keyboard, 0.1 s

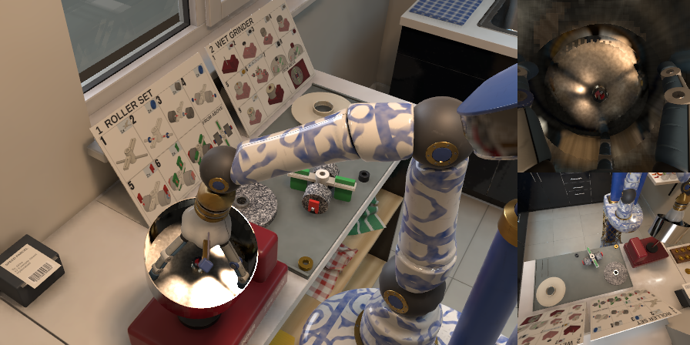R -109 839 681, -24 97 9, -85 -25 46, 142, tips 0 -98 135, 79 42 143, -76 47 144. Base. Camera 1961, 1 67 74, 100 -1 0

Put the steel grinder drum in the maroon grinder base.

> thumb 0 1 2 index -1 1 1 middle 1 -1 2
